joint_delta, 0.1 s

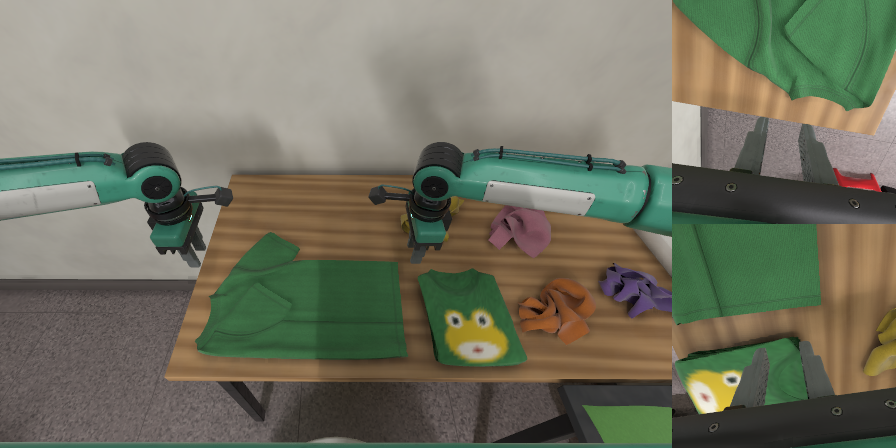R joints 81 41 -94 110 80 -84 -21, 528 -162 899, 0 0 -100, 100 1 0, 30. L joints 94 57 -108 116 85 -76 -31, 510 280 912, 0 0 -100, -100 -1 0, 30. Torso joints 645. Base. Head 0 49. Camera 133 1 1433, 66 0 -75, 0 -100 0

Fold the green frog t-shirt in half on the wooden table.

R499500500498499501499500 L497494500493499502501500 B500500500
